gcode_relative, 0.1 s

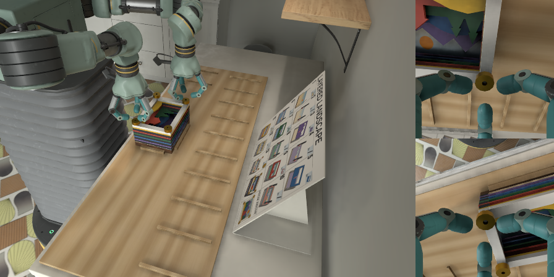R 376 -97 942, 0 0 -100, 73 68 0, 31, tips 0 -23 132, 20 12 133, -20 11 132. L 484 57 942, 0 0 -100, -57 82 0, 31, tips 0 23 133, 21 -12 133, -21 -11 133. Base. Camera 770 -735 1499, -19 73 -66, 96 28 3

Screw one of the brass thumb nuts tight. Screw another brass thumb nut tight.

T1 G91 G1 X-0.4 Y0.3 Z-5.4 A0.0 B0.0 C0.0 S30.9
T2 G91 G1 X-0.1 Y-0.1 Z-5.4 A0.0 B0.0 C0.0 S31.0
